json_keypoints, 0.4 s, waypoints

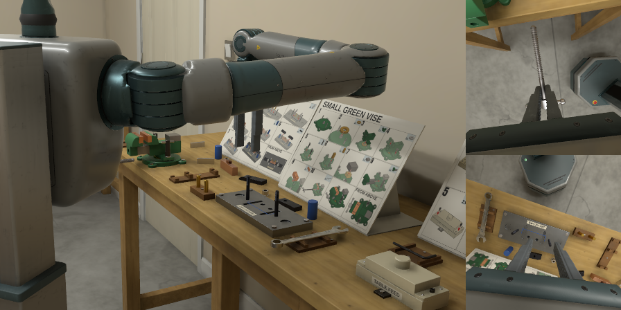R 525 -257 187, 0 0 -100, 50 87 0, 52. L 599 273 50, 0 -1 -100, -65 -76 1, 11. Base. Camera -821 -702 535, 91 33 -26, 34 -94 2
{"right": {"points": [525.1, -256.9, 307.4, 506.8, -287.8, 187.5, 542.7, -225.8, 187.4]}, "left": {"points": [599.2, 273.6, 170.4, 588.7, 261.2, 50.5, 608.9, 284.7, 50.3]}, "base": [0.0, 0.0, 0.000]}

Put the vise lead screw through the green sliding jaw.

{"right": {"points": [524.9, -256.7, 307.8, 506.6, -287.6, 187.8, 542.5, -225.6, 187.7]}, "left": {"points": [674.6, 352.3, 171.0, 668.7, 344.4, 51.0, 681.9, 359.8, 51.0]}, "base": [0.1, -0.2, 0.001]}
